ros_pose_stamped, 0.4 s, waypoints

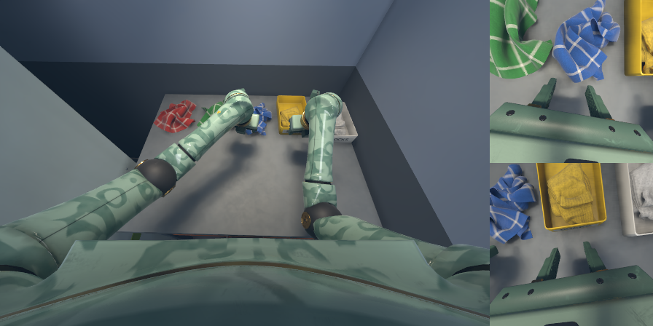R 553 -209 886, 41 1 -91, 5 -100 2, 46. L 586 -5 868, 42 -11 -90, -24 -97 0, 57. Base. Head 0 60. Camera 123 0 1384, 50 0 -87, 0 -100 0
right_pose: {position: {x: 0.5531, y: -0.2095, z: 0.8859}, orientation: {x: 0.977, y: 0.027, z: 0.212, w: 0.002}}
right_gripper: {position: 0.0458}
left_pose: {position: {x: 0.5860, y: -0.0045, z: 0.8676}, orientation: {x: 0.967, y: -0.120, z: 0.221, w: 0.029}}
left_gripper: {position: 0.0566}
base: {forward: 0.0000, left: 0.0000, turn_left: 0.000}
head: {pan: -0.001, tilt: 1.049}

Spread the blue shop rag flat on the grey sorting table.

right_pose: {position: {x: 0.5533, y: -0.2095, z: 0.8858}, orientation: {x: 0.977, y: 0.027, z: 0.212, w: 0.002}}
left_pose: {position: {x: 0.6068, y: -0.0142, z: 0.8343}, orientation: {x: 0.941, y: -0.263, z: 0.205, w: 0.061}}
base: {forward: 0.0002, left: 0.0001, turn_left: 0.000}
